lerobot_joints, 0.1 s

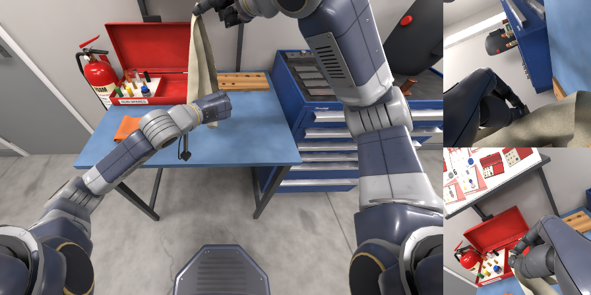R joints 18 95 -45 95 50 -81 111, 547 44 1249, 34 84 -42, 93 -37 0, 0, tips 15 40 124, 16 52 126, 6 45 63, -10 43 56, -22 42 51. L joints 37 55 -70 116 30 -47 -48, 545 6 1016, 95 -6 -30, 4 100 -8, 0, tips 12 -42 125, 17 -51 126, 6 -44 64, -10 -43 57, -22 -41 52. Torso joints 486. Base. Head 0 52. Camera 109 0 1340, 61 0 -79, 0 -100 0
{"right_j1.pos": 17.6, "right_j2.pos": 94.8, "right_j3.pos": -45.0, "right_j4.pos": 94.7, "right_j5.pos": 49.7, "right_j6.pos": -80.8, "right_j7.pos": 111.1, "right_grip.pos": 0, "right_thumb_x.pos": 14.9, "right_thumb_y.pos": 40.1, "right_thumb_z.pos": 124.2, "right_index_x.pos": 16.5, "right_index_y.pos": 52.2, "right_index_z.pos": 125.6, "right_middle_x.pos": 6.3, "right_middle_y.pos": 45.2, "right_middle_z.pos": 62.6, "right_ring_x.pos": -10.1, "right_ring_y.pos": 42.8, "right_ring_z.pos": 55.8, "right_little_x.pos": -21.9, "right_little_y.pos": 41.6, "right_little_z.pos": 50.9, "left_j1.pos": 37.2, "left_j2.pos": 54.8, "left_j3.pos": -70.3, "left_j4.pos": 115.6, "left_j5.pos": 30.4, "left_j6.pos": -46.5, "left_j7.pos": -47.8, "left_grip.pos": 0, "left_thumb_x.pos": 12.3, "left_thumb_y.pos": -42.5, "left_thumb_z.pos": 124.9, "left_index_x.pos": 16.6, "left_index_y.pos": -51.4, "left_index_z.pos": 125.6, "left_middle_x.pos": 6.5, "left_middle_y.pos": -44.1, "left_middle_z.pos": 63.9, "left_ring_x.pos": -10.4, "left_ring_y.pos": -42.6, "left_ring_z.pos": 56.6, "left_little_x.pos": -21.7, "left_little_y.pos": -41.4, "left_little_z.pos": 51.8, "t1.pos": 485.5, "forward.pos": 0.0, "left.pos": 0.0, "turn_left.pos": 0.0, "pan.pos": 0.0, "tilt.pos": 51.9}

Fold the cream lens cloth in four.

{"right_j1.pos": 17.8, "right_j2.pos": 94.0, "right_j3.pos": -45.5, "right_j4.pos": 95.4, "right_j5.pos": 49.2, "right_j6.pos": -80.5, "right_j7.pos": 111.4, "right_grip.pos": 0, "right_thumb_x.pos": 16.2, "right_thumb_y.pos": 51.2, "right_thumb_z.pos": 120.4, "right_index_x.pos": 18.6, "right_index_y.pos": 40.0, "right_index_z.pos": 120.8, "right_middle_x.pos": 6.3, "right_middle_y.pos": 44.5, "right_middle_z.pos": 62.8, "right_ring_x.pos": -10.6, "right_ring_y.pos": 42.1, "right_ring_z.pos": 56.3, "right_little_x.pos": -21.4, "right_little_y.pos": 41.4, "right_little_z.pos": 51.4, "left_j1.pos": 37.8, "left_j2.pos": 54.1, "left_j3.pos": -71.3, "left_j4.pos": 115.5, "left_j5.pos": 29.7, "left_j6.pos": -45.7, "left_j7.pos": -47.9, "left_grip.pos": 0, "left_thumb_x.pos": 15.6, "left_thumb_y.pos": -57.2, "left_thumb_z.pos": 120.9, "left_index_x.pos": 19.2, "left_index_y.pos": -36.9, "left_index_z.pos": 120.3, "left_middle_x.pos": 6.5, "left_middle_y.pos": -44.9, "left_middle_z.pos": 63.3, "left_ring_x.pos": -10.7, "left_ring_y.pos": -42.8, "left_ring_z.pos": 56.3, "left_little_x.pos": -21.2, "left_little_y.pos": -41.9, "left_little_z.pos": 50.9, "t1.pos": 490.3, "forward.pos": 0.0, "left.pos": 0.0, "turn_left.pos": 0.0, "pan.pos": -0.1, "tilt.pos": 51.9}
